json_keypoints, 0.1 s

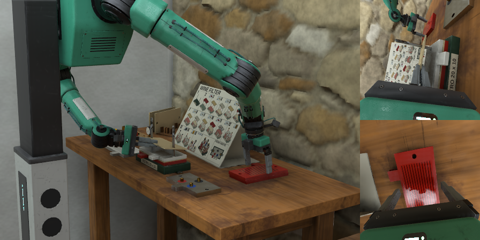R 630 -201 861, 17 0 -99, 0 -100 0, 110. L 358 99 916, 88 -45 -15, -17 0 -99, 3. Base. Camera -639 -1700 1457, 51 83 -21, 85 -53 0
{"right": {"points": [609.5, -200.8, 979.4, 630.0, -136.1, 861.0, 630.2, -266.1, 861.4]}, "left": {"points": [252.4, 153.5, 934.1, 356.0, 99.2, 904.9, 359.8, 99.1, 927.6]}, "base": [0.0, 0.0, 0.000]}

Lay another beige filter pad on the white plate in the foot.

{"right": {"points": [609.5, -200.3, 969.3, 630.2, -135.5, 850.9, 630.4, -265.5, 851.3]}, "left": {"points": [252.6, 154.0, 920.8, 356.4, 99.7, 892.6, 359.8, 99.7, 912.6]}, "base": [-0.1, 0.2, 0.000]}
